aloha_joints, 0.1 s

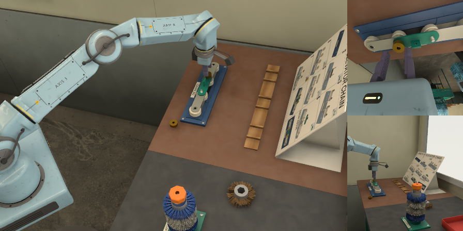R joints -17 74 -44 41 -110 -91 64, 767 62 88, 0 0 -100, -74 -68 0, 34. Torso joints 582. Base. Camera 245 -832 1056, 26 61 -75, 87 -49 -10
[-0.305, 1.287, -0.767, 0.713, -1.915, -1.585, 1.117, 0.48, 0.582, 0.000, 0.000, 0.000]

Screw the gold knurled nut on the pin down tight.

[-0.273, 1.301, -0.734, 0.653, -1.938, -1.609, 0.680, 0.48, 0.582, 0.000, 0.000, 0.000]
